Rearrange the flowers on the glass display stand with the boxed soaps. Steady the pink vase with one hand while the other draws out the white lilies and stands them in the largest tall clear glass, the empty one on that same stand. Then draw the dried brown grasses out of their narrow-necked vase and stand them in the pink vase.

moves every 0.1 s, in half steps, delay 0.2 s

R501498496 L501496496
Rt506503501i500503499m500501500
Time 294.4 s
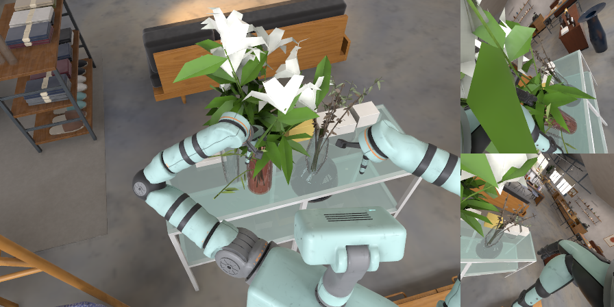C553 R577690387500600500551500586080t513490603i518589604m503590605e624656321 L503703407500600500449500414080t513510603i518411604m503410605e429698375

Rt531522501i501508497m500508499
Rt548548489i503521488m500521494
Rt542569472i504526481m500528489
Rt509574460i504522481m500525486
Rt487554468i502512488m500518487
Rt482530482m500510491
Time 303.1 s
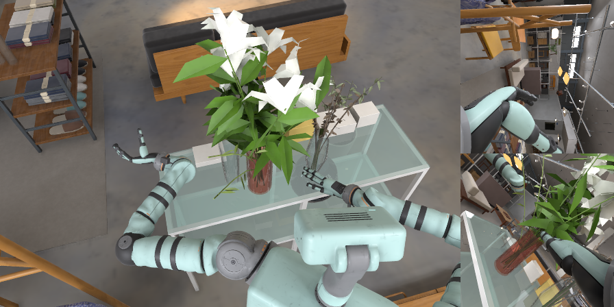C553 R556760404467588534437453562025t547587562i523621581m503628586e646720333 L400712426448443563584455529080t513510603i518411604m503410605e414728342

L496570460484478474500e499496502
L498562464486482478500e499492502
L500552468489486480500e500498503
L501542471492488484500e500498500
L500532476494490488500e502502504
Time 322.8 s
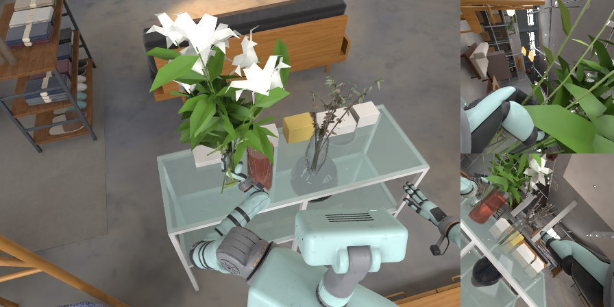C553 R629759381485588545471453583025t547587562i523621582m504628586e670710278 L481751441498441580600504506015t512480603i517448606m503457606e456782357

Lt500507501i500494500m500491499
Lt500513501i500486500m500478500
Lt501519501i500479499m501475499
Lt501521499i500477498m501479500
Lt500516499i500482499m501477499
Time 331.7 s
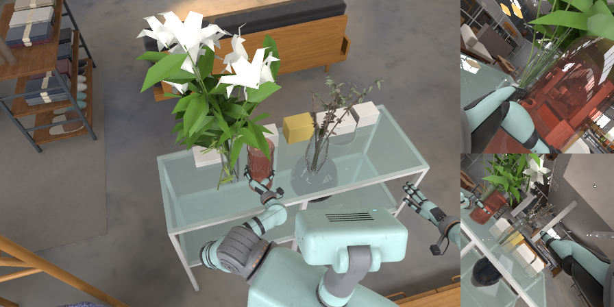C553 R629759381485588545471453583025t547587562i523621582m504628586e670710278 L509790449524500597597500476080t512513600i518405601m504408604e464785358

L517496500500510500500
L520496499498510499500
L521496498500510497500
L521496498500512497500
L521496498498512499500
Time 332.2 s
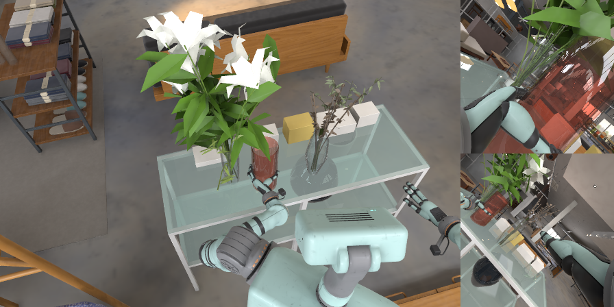C553 R629759381485588545471453583025t547587562i523621582m504628586e670710278 L514790449532500595595500468080t513513601i518405600m503408603e463784360

L524496497498510499500
L531496495500510500500t500495502i499515505m500511502
L535496493500508500500
L534496490498504499500
L535496488498504499500
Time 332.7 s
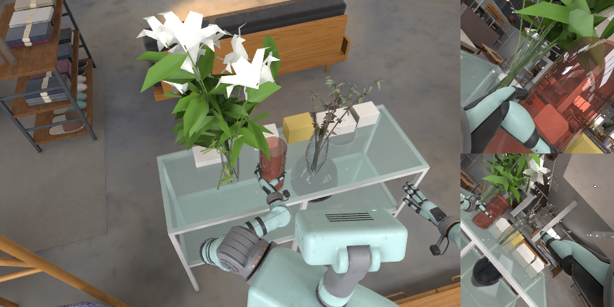C553 R628759381485588545471453583025t547587562i523621582m504628586e670710278 L522789448540500592592501460080t513514601i518405601m503408604e464784361

L538496488t501495501
L537496489498504499500
L535496488
L535496488
L535498488501504498500
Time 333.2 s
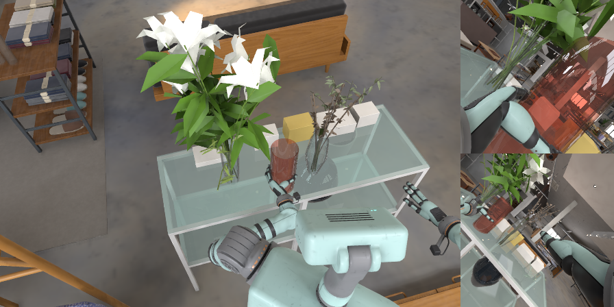C553 R629759381485588545471453583025t547587562i523621582m504628586e670710278 L533789445543500590590500457080t512514600i517405601m503408604e472787361

L530498489
L520496492498502499500
L513496495
hold
Li499516504
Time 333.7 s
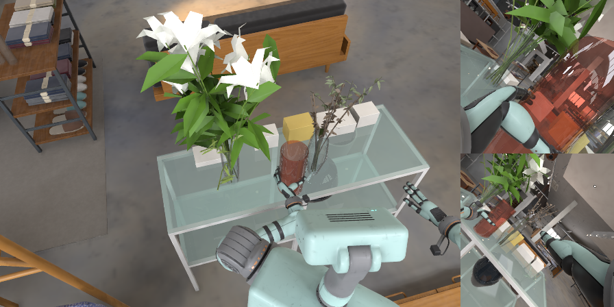C553 R629759381485588545471453583025t547587562i523621582m504628586e670710278 L540789443544500590590501456080t512514600i518405601m503408604e477788360

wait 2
Lt499497502i500507503m500505501
Lt500499500i500499500m500499500
Lt500500499
Lt500500499i500500499m500499499
Lt501502499i500499499m500499498
Lt502503499i500498498m500497498
Lt504509495i500491494m500488492
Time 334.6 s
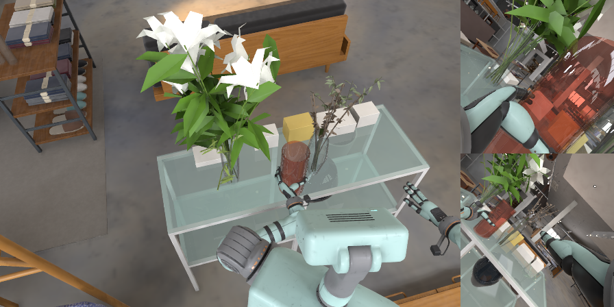C553 R629759381485588545471453583025t547587562i523621582m504628586e670710278 L541789443545500589589500455080t511516599i518403599m503406603e478788360

Lt502511492
Lt499508492i500495496
Lt498504494
hold
Lt499500498
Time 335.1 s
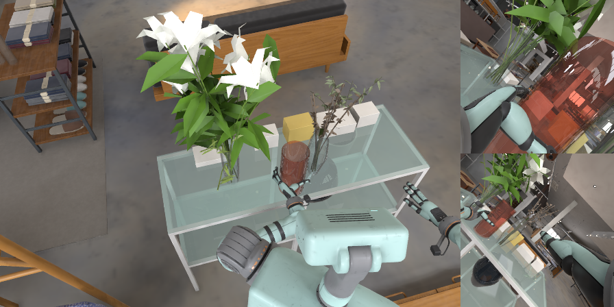C553 R629759381485588545471453583025t547587562i523621582m504628586e670710278 L541789443545500589589500455080t512530589i518395594m503394595e478788360

Lt500500499
Lt500499500
hold
L493498493t501500500
L488498479t501500501
L479496461t501500501e475502477
L469496439t501498503
L466492427
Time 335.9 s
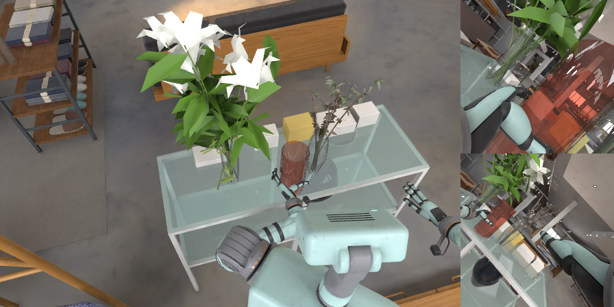C553 R629759381485588545471453583025t547587562i523621582m504628586e670710278 L539789439545500589589500455080t512529590i518395594m503394595e475789357

L467482423t500498502
L483460434502496501500
L508428454503492500500
L525408471501490498500t500497503i500503503m500506504
L531400480500488500500e572514495
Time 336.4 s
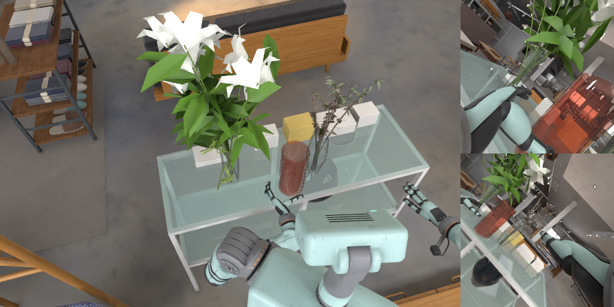C553 R628759381485588545471453583025t547587562i523621582m504628586e670710278 L532783421543501590590500457080t513527593i518395593m503394595e470791342

L533396484503488500500t500497502i500504503e572508526
L533398484503488500500t500497502i500505503m500503502e575504543
L535404493503488500500e584496554
L543410506501488498500t500498502e591486565
L549432527500488500500t500498501i500499499e583474580
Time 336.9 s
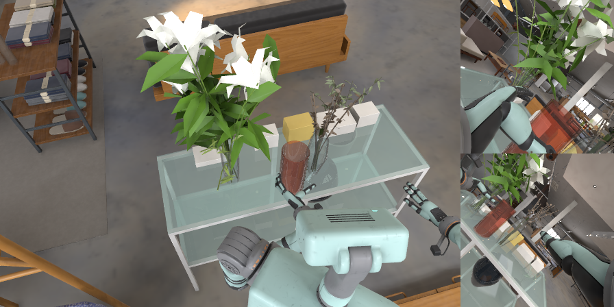C553 R629759381485588545471453583025t547587562i523621582m504628586e670710278 L541756416533501594594500467080t513523596i518400598m503401600e492793348

L553460550500490500500t500497501i500502501m500502501e561462597
L551484566501492498500t500501500i500500501m501500500e545458593
L548498571500492500500t500498501i500499500m500501500e538460574
L544504570500492500500t500500501i500500501m500499499
L541506566500494500500t500499500i500501500m500499500
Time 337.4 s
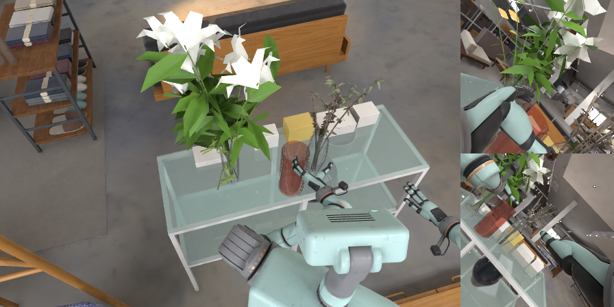C553 R629759381485588545471453583025t547587562i523621582m504628586e670710278 L555744429523500597597500477080t513520598i518402599m504402600e509783370

L536506557500496500500i500501500
L524504542500498500500
L512502525498500499500
L503500510498500499500t500501500
hold
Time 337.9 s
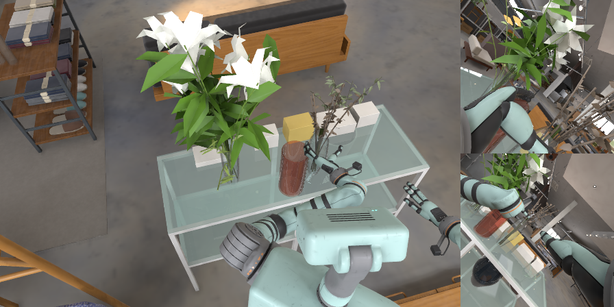C553 R629759381485588545471453583025t547587562i523621582m504628586e670710278 L566746444517500599599500483080t513519598i518402599m504401600e517775379

hold
L496500499
L498500506
L500498517
L501498530
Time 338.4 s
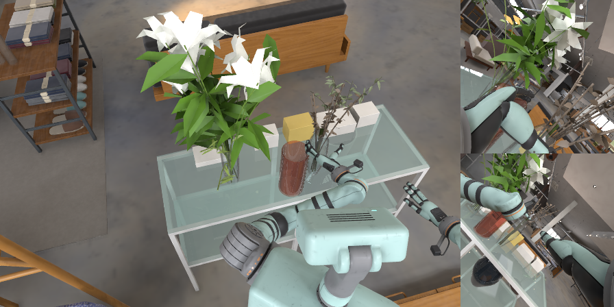C553 R629759381485588545471453583025t547587562i523621582m504628586e670710278 L566746445517500599599500483080t513520598i518402599m504401600e517774380

L504496542
L505496548e501464540
L504496550
L503498544
L503498537
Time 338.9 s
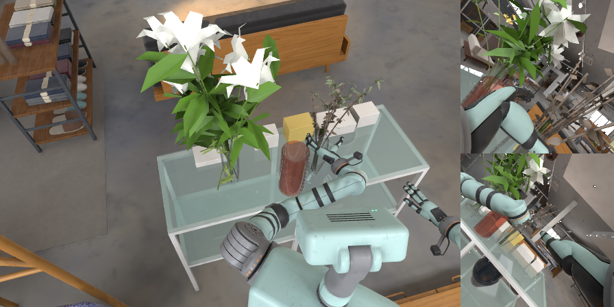C553 R629759381485588545471453583025t547587562i523621582m504628586e670710278 L568746455516500599599500484080t513520598i518402599m504401600e518767388

L502496531
L500496527
L498496516
L497496505
L497496500
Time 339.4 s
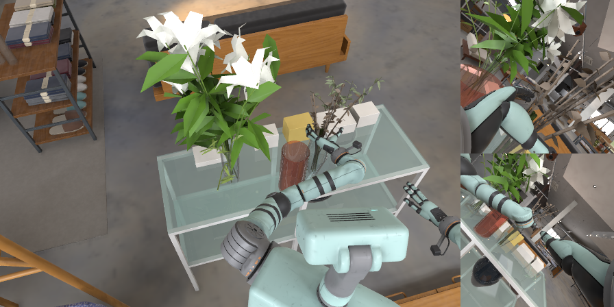C553 R629759381485588545471453583025t547587562i523621582m504628586e670710278 L570747465516500599599500484080t513520598i518402599m504401600e520762392

hold
hold
Lt500495502i500504502m500506503
hold
Lt500496502i500504502m500505503
Li500502502m500505503
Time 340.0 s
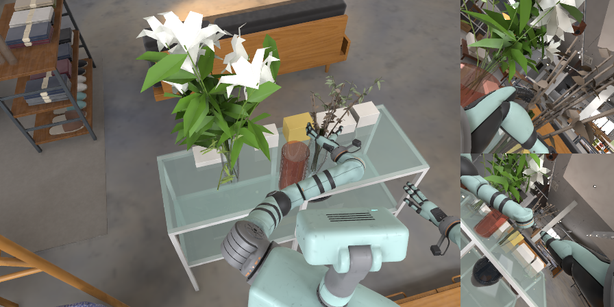C553 R629759381485588545471453583025t547587562i523621582m504628586e670710278 L570746466517500599599500483080t513517600i518405600m504405602e520761392

Li500502502m500505502
Lt500498501i500503502m500505501
Lt500497502i500506503m500505500
Lt500496502m500506500
Lt500495502i500505502m500506500
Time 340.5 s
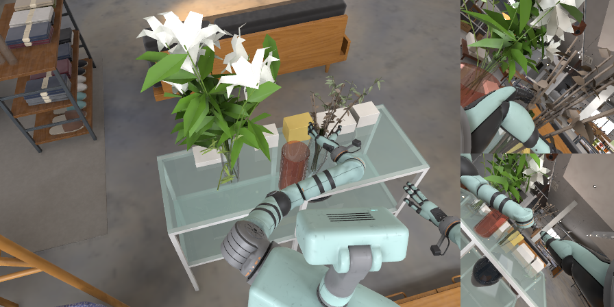C553 R629759381485588545471453583025t547587562i523621582m504628586e670710278 L570746466517500599599500483080t513514602i518409603m504413605e520761392

Lt500495502i500504501m500506500
Li500504500m500506500
Lt500497501i500505500m500506500
Lt500502499i500501500m500505500
Lm500505500
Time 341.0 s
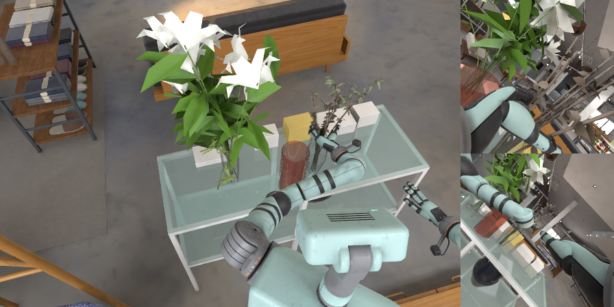C553 R629759381485588545471453583025t547587562i523621582m504628586e670710278 L570746466517500599599500483078t513509604i517415605m504421605e520761392

Lm500505500
Lt500492502i500505501m500501500
Lt500485503i500509501m500502500
Lt500480503i500512501m500503500
Lt501482502i500512501m500504500
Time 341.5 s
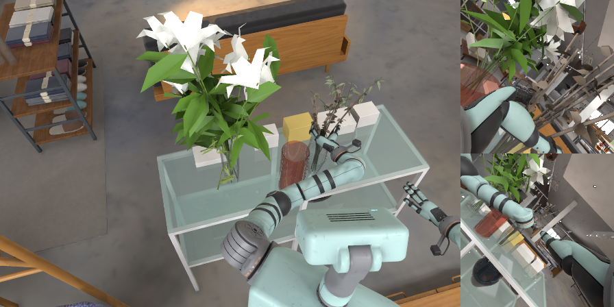C553 R629759381485588545471453583025t547587562i523621582m504628586e670710278 L570746466517500599599500483072t513507604i517418605m504427605e520761392

Lt501483502i500513501m500505500
hold
hold
L497484498m500503500
L498470499
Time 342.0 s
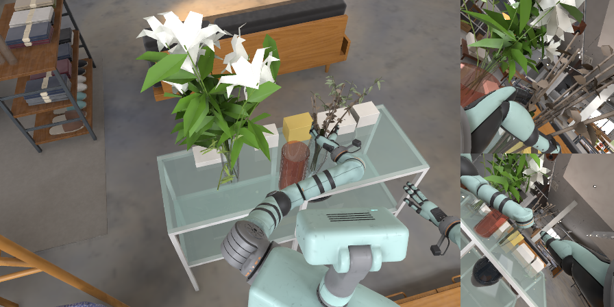C553 R629759381485588545471453583025t547587562i523621582m504628586e670710278 L570746466517500599599500483068t512504604i518419605m504429605e520761392

L498458499
L497452498
L497450498e504482512
L497450498e505478513
L497456498
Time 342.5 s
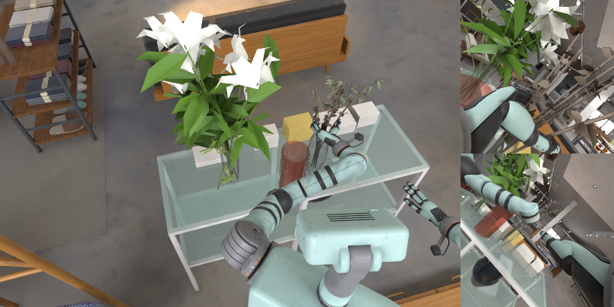C553 R629759381485588545471453583025t547587562i523621582m504628586e670710278 L570737466517501599599500483068t512504604i518419605m504429605e521760393

L496466499
L497480500
hold
L497496498
hold
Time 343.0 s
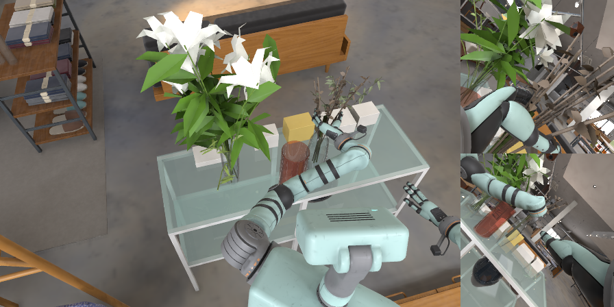C553 R629759381485588545471453583025t547587562i523621582m504628586e670710278 L570729466517500599599500483068t512504604i518419605m504429605e522756395

L497496498
L498484499
L499468502
L499454502
L500442500
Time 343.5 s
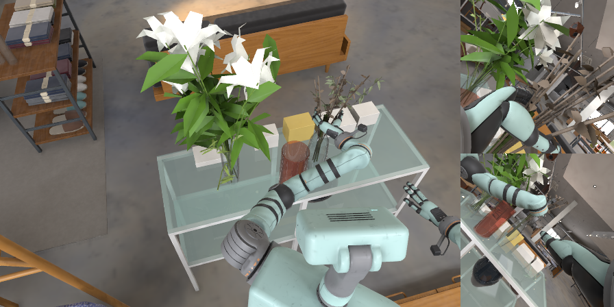C553 R629759381485588545471453583025t547587562i523621582m504628586e670710278 L570726466517500599599500483068t512504604i518419605m504429605e523755396

L500436500
L500432500
L500430500t502485502i499512502e514460515
L497428500e511458515
L496428499i499514502e515458510
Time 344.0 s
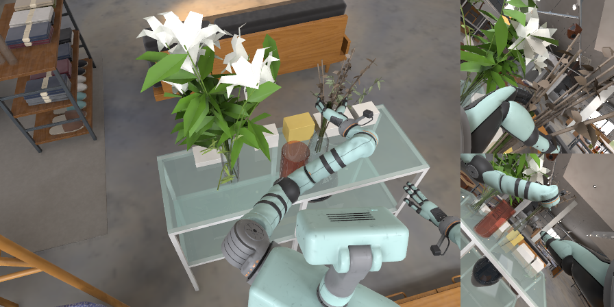C553 R629759381485588545471453583025t547587562i523621582m504628586e670710278 L571709466517500599599500483068t513504604i518419605m504429605e527746398

L496426499e516456509
L497426500e516454509
L498424499i499513501m500502500e517452507
L497422498e515448506
L492422494
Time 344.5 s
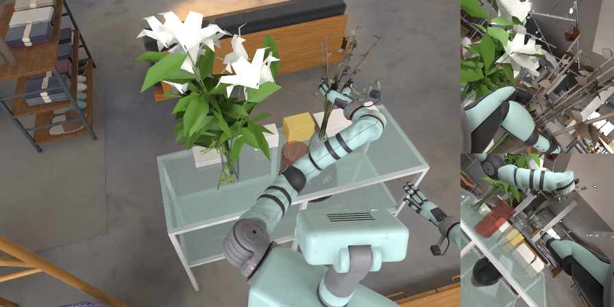C553 R629759381485588545471453583025t547587562i523621582m504628586e670710278 L571689467517500599599500483068t513505604i517419605m504429605e532734401

L480440476502500504500
L470464456503500510500
L462486443502500514500
L456502437502500514500t500484502
L454514440504500512500e481556492
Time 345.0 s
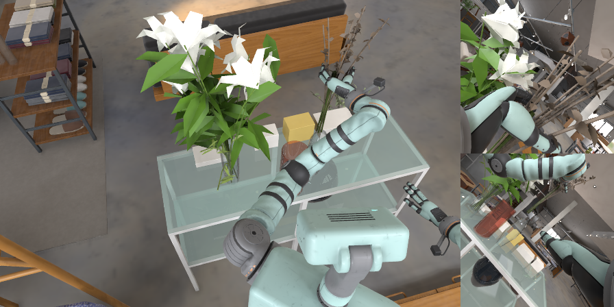C553 R629759381484588545471453583025t547587562i523621582m504628586e670710278 L566676459517500598598507483068t514505604i517419605m504429605e532732401

L458520448503498510500e483552490
L467518460501498508500e489542487
L476514471e494530491
L486508485
hold
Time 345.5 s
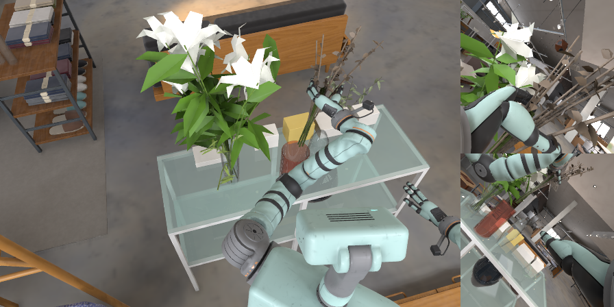C553 R629759381485588545471453583025t547587562i523621582m504628586e670710278 L556680446518500598597515482068t513505604i517419605m504429605e529745398

Lt499485502
hold
hold
hold
L496498499
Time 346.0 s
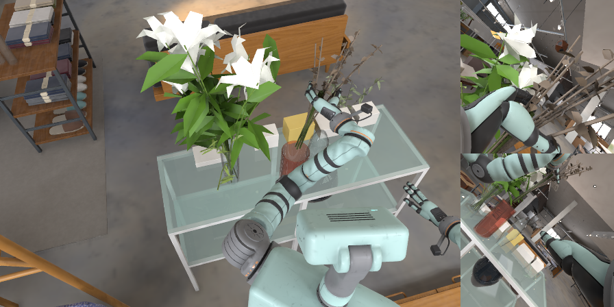C553 R629759381485588545471453583025t547587562i523621582m504628586e670710278 L556681446517500599597515483068t512505604i517419605m504429605e529746398

L494498498
hold
hold
hold
L494510501
L493526503t502485502i500513501
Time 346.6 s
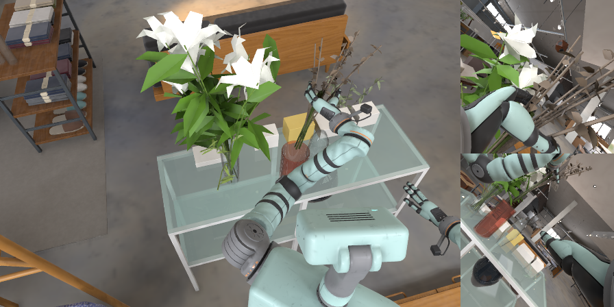C553 R629759381485588545471453583025t547587562i523621582m504628586e670710278 L556681446517500599597515483068t512505604i517419605m504429605e529746398

L492540504
L491548506
L489552505
L489556505
L490566503e461536492
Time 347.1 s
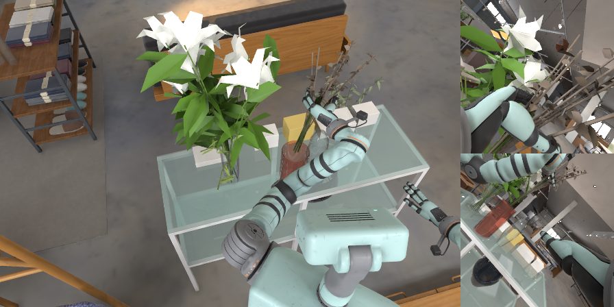C553 R629759381485588545471453583025t547587562i523621582m504628586e670710278 L554691447517500599597515483068t512506604i517420605m504429605e523754396

L489572502e456536489
L490574500e459538486
L490576500e462536485
L490574500e463532486
L490568500
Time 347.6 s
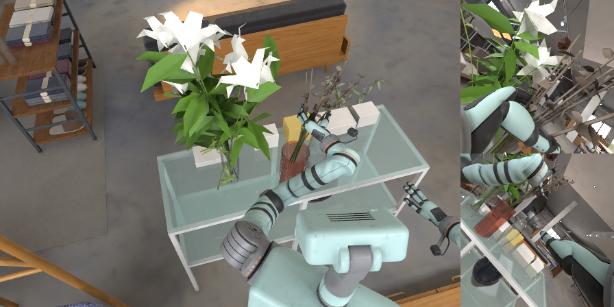C553 R629759381485588545471453583025t547587562i523621582m504628586e670710278 L552711448517500599597515483068t512506604i517420605m504429605e511765393

L491564499499500502500
L493560500
L493558500
L493558500
L493554500e475508494
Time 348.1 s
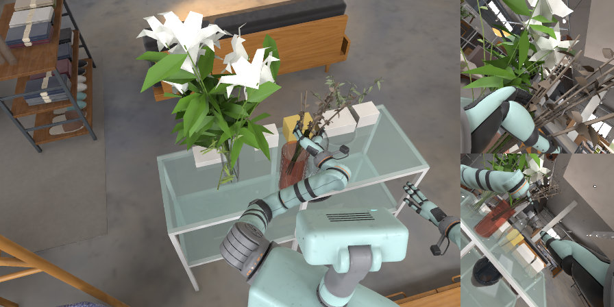C553 R629759381485588545471453583025t547587562i523621582m504628586e670710278 L551729448517500599597516483068t513506604i517420605m504429605e504771389

L493550500e478506497
L493538500e486506495
L494526498e492504497
L497518498
L496514499
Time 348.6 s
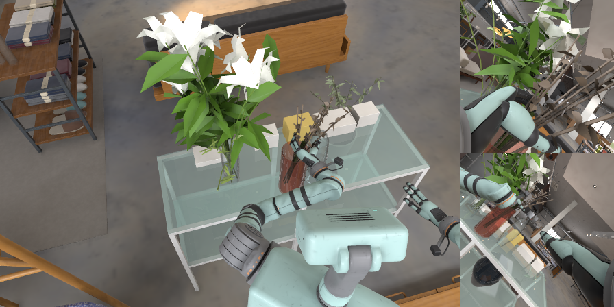C553 R629759381485588545471453583025t547587562i523621582m504628586e670710278 L549744449517500599597516483068t513506604i517420605m504429605e498774387

L496508499
hold
hold
hold
hold
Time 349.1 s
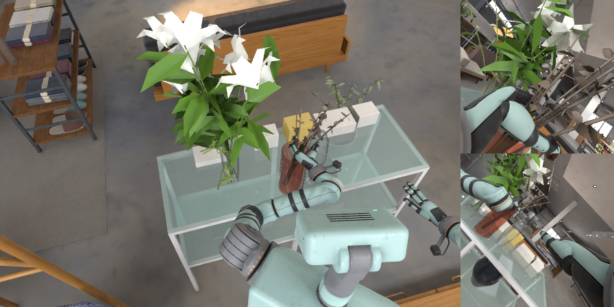C553 R629759381485588545471453583025t547587562i523621582m504628586e670710278 L549747449517500599597516483068t513506604i517420605m504429605e497774386

L498496499
L501496498
hold
hold
hold
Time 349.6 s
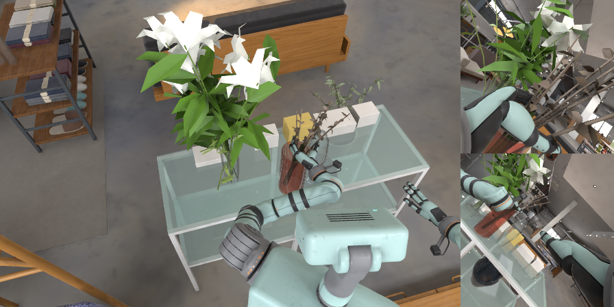C553 R629759381485588545471453583025t547587562i523621582m504628586e670710278 L549747448517500599597516483068t513506604i517420605m504429605e497774386

Lt500492501i500506501m500501500
Lt499500500i500500501m500501500
Lt500501500i500499500m500499500
Lt500501500i500499500m500498500
Lt501501500i500499500m500497500
Lt501501500i500498500m500496500
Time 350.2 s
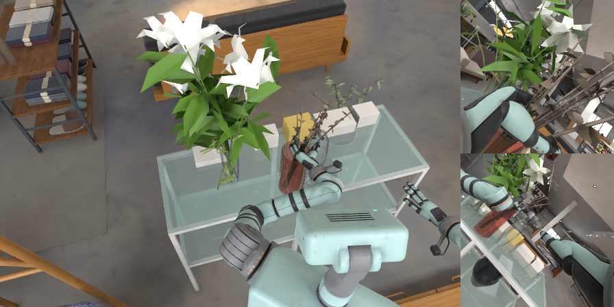C553 R629759381485588545471453583025t547587562i523621582m504628586e670710278 L549747448517500599597516483073t512509603i517417605m504428605e497774386

Lt501506498i500493499m500487500
Lt500513493i500487495m500479497
Lt500515491i500485492m500480495
Lt498515490i500484490m500480491
Lt500510491i500486489m500485490
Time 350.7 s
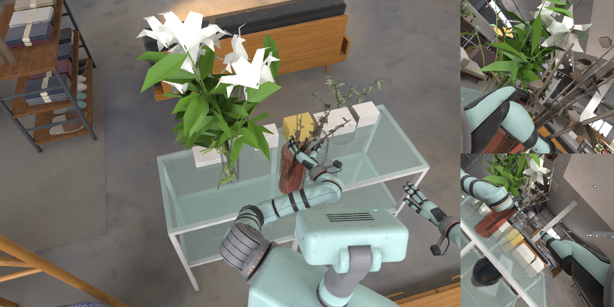C553 R629759381485588545471453583025t547587562i523621582m504628586e670710278 L549747448517500599597516483080t513521598i517405601m504408603e497774386

Lm500488492
Lt501503496m500493494
Lt500500499
hold
hold
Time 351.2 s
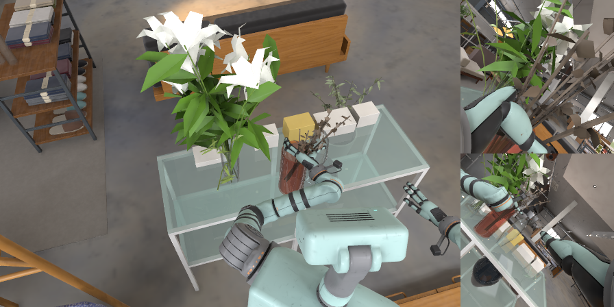C553 R629759381485588545471453583025t547587562i523621582m504628586e670710278 L549747448517500599597516483080t513531589i518391590m503391592e497774386

L494496484
L491496464
L490494449
L488496438500498500500
L491508430501494498500
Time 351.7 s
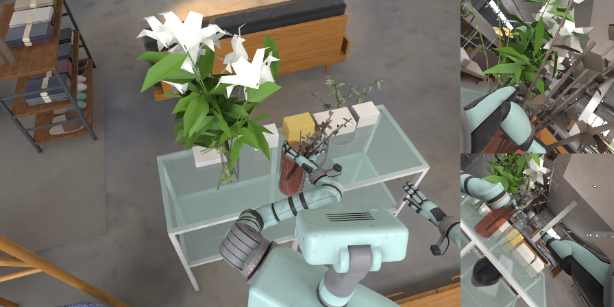C553 R629759381485588545471453583025t547587562i523621582m504628586e670710278 L548747442518501598597516483080t513530589i518391590m503390591e497778381

L496524426502490494500
L497546439501486491500e520530433
L495566455501482491500t500498503i500502502m500502502e516522443
L494580471501480491500t500498502i500500501m500500501e515518452
L492584480500482490500t500496504i500502502m500501501
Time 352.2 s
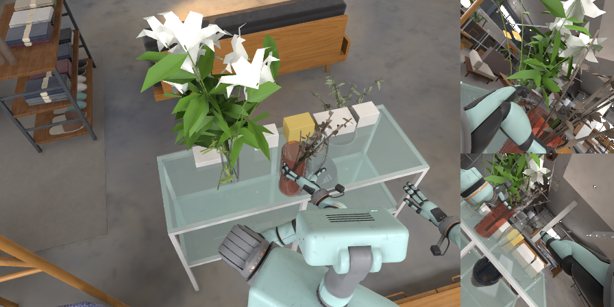C553 R629759381485588545471453583025t547587562i523621582m504628586e670710278 L546757425507500600599511493080t513530590i518391590m503391592e501788363

L492584484500482490500t500498503i500503503m500503503
L490582486500482490500t500498501i500503502m500502501
L492576497499486492500t500501499m500502501
L493568510497490493500t500500499i500503502
L493552517498494496500t500496503i500505503m500503501
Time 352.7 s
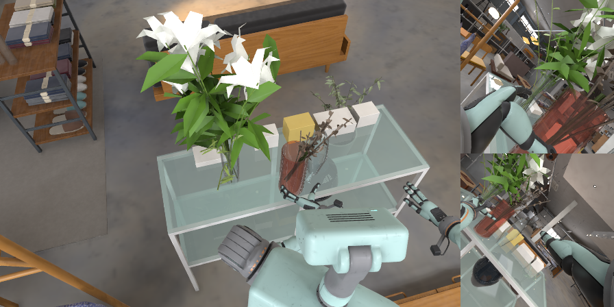C553 R629759381485588545471453583025t547587562i523621582m504628586e670710278 L544780421491499600600503509080t513527593i517394593m503393594e505790354

L494534515498496496500t500501500i500501500m500500501
L496516509t500497502i500502501m500501501
Lt500502499i500497498m500499500
L498498499
hold
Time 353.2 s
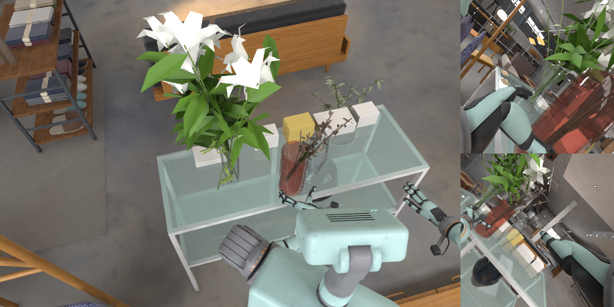C553 R629759381485588545471453583025t547587562i523621582m504628586e670710278 L543789425487500599599500513080t513525594i517397595m503394595e506789357

L499498502
L496496517
L492496531
L490498545
L491498555
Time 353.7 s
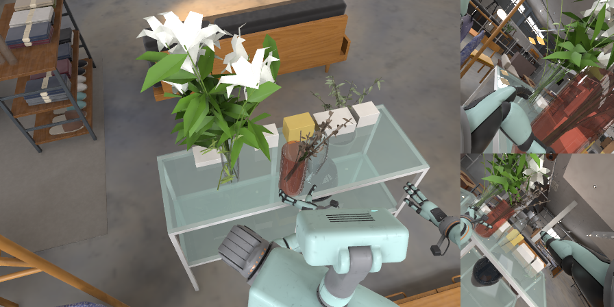C553 R629759381485588545471453583025t547587562i523621582m504628586e670710278 L543789428487500599599500513080t513527593i517395593m503394595e506788360

L489496554
L489496546
L492498536
L493498527
L497496515
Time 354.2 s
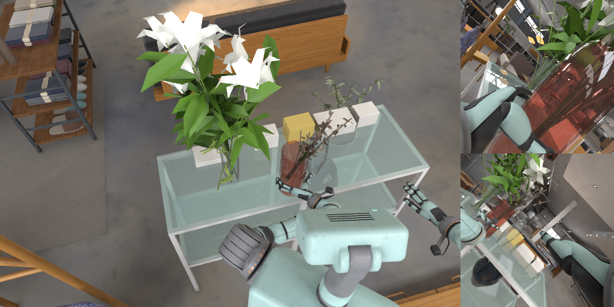C553 R629759381485588545471453583025t547587562i523621582m504628586e670710278 L541790442487500599599500513080t513527593i517395593m503394595e505783373

hold
Lt500499500
hold
hold
hold
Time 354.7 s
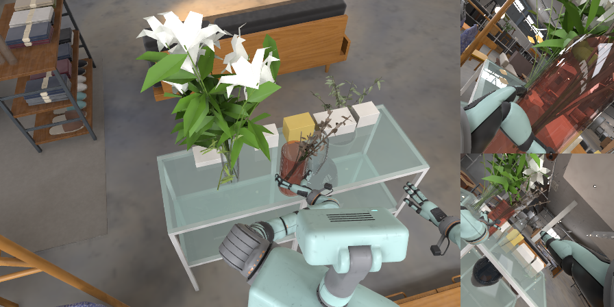C553 R629759381485588545471453583025t547587562i523621582m504628586e670710278 L541789444487500599599500513080t512528592i517395593m503394595e505782374

hold
Lt500501500i500503503m500504504
Li500504503m500505503
Li500505504m500506504
Li500505504m500506504
